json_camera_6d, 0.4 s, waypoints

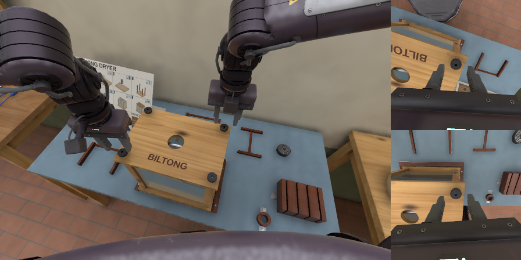R 89 -30 512, -1 59 81, 99 14 -10, 44. L -203 42 461, 0 58 81, -100 -4 3, 44. Base. Head -4 54. Camera 739, 0 -59 -81
{"right": {"position": [0.089, -0.030, 0.512], "rotation": [0.169, -0.794, 0.584, 0.986, 0.139, -0.096], "gripper": 0.044}, "left": {"position": [-0.203, 0.042, 0.461], "rotation": [-0.045, 0.810, -0.584, -0.999, -0.036, 0.026], "gripper": 0.044}, "base": [0.000, 0.000, 0.000], "head": [-0.068, 0.942]}

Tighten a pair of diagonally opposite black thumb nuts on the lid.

{"right": {"position": [0.088, -0.029, 0.516], "rotation": [-0.585, -0.657, 0.476, 0.811, -0.474, 0.343], "gripper": 0.044}, "left": {"position": [-0.204, 0.043, 0.465], "rotation": [0.728, 0.554, -0.403, -0.685, 0.591, -0.426], "gripper": 0.044}, "base": [0.000, 0.000, 0.000], "head": [-0.068, 0.942]}
